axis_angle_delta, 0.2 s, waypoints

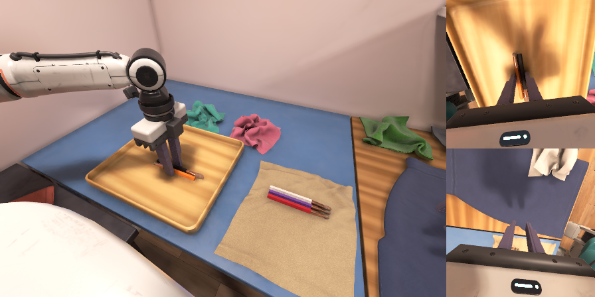R 467 -199 110, 0 0 -100, -99 -12 0, 28. L 360 342 21, 0 0 -100, 99 12 0, 27. Base. Head 32 42. Camera 141 44 397, 63 39 -67, 53 -85 0

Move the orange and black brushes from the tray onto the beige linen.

left gripper: 2.4
base: 0.0 0.0 0.0
head: 0.2 0.0
